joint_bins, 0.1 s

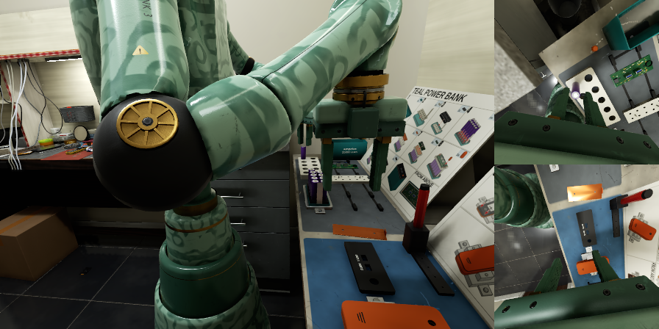R joints 10 43 -16 131 165 152 -106, 315 -289 176, 0 0 -100, 99 -13 0, 57. L joints 35 57 -59 110 84 -96 -65, 364 296 83, 1 0 -100, 61 -79 0, 28. Torso joints 430. Base. Camera 173 -648 338, -3 94 -33, 100 1 -6

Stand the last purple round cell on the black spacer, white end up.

128 128 128 128 128 128 128 133 128 128 128 128 128 128 128 64 128 128 128 128
